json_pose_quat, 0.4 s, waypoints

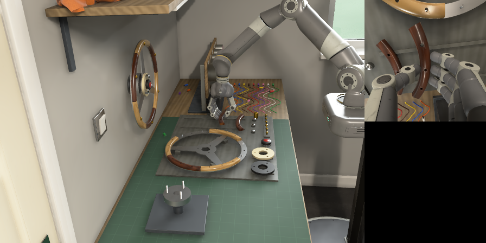R 618 -217 76, 4 -1 -100, 99 -16 4, 19, tips 0 -21 176, 30 18 178, 0 21 178, -30 19 178. Base. Camera 473 1546 879, 18 -89 -43, -98 -17 -6
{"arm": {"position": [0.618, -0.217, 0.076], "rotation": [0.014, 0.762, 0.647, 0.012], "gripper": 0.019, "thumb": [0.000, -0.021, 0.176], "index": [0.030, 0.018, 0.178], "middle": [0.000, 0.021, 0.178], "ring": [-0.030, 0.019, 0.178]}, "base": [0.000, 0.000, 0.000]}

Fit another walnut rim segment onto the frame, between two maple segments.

{"arm": {"position": [0.701, -0.135, 0.078], "rotation": [0.027, 0.909, 0.415, 0.012], "gripper": 0.004, "thumb": [0.000, -0.007, 0.170], "index": [0.030, 0.010, 0.175], "middle": [0.000, 0.014, 0.176], "ring": [-0.030, 0.013, 0.175]}, "base": [0.000, 0.000, 0.001]}
